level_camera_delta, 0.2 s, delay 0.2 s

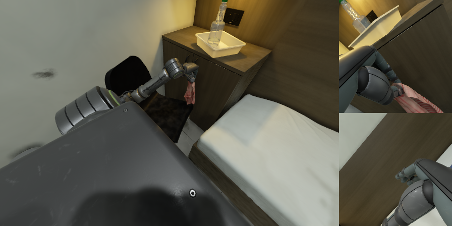R 804 441 -62, 0 1 100, 99 -13 1, 114, tips 18 -13 147, 25 124 148, 5 125 149, -15 125 145, -33 123 122. L 156 465 637, 24 93 28, -59 37 -72, 0, tips 19 -43 148, 21 -60 148, 8 -54 75, -12 -51 67, -26 -50 60. Camera 1202, 0 79 61, 100 0 0

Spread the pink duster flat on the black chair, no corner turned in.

R500500500500500500500 L500500500t503466485i505529485m500500501r500500500l501500500
